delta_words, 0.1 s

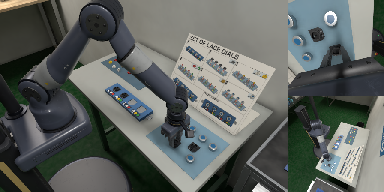R 81 686 510, 0 100 0, -75 1 -66, 31. Base. Camera 710, -4 65 76, 100 6 0

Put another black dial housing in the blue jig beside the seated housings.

R left 4 up 24 away 7 ccw 3 close 3 B500500500
